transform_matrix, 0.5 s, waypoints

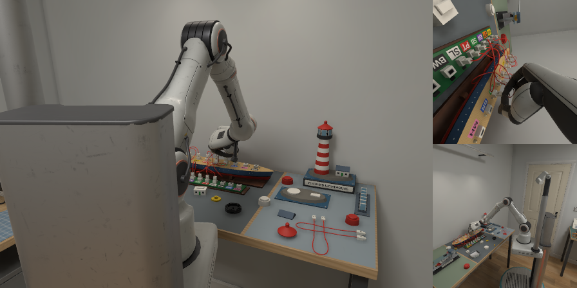R 790 -91 91, 69 -22 -69, 35 94 5, 0, tips 26 58 153, 28 73 155, 9 64 89, -15 60 80, -31 59 73. Base. Camera -491 -192 534, 95 11 -29, 11 -99 -2
matrix: -0.631 0.348 0.694 0.790 0.274 0.936 -0.220 -0.091 -0.726 0.051 -0.686 0.091; gripper: 0.000; thumb: 0.026 0.058 0.153; index: 0.028 0.073 0.155; middle: 0.009 0.064 0.089; ring: -0.015 0.060 0.080; little: -0.031 0.059 0.073
base: 0.000 0.000 0.000

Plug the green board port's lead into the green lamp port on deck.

matrix: -0.636 0.346 0.690 0.789 0.267 0.937 -0.224 -0.091 -0.724 0.042 -0.689 0.086; thumb: 0.026 0.067 0.148; index: 0.029 0.065 0.150; middle: 0.009 0.063 0.093; ring: -0.015 0.059 0.081; little: -0.030 0.058 0.075
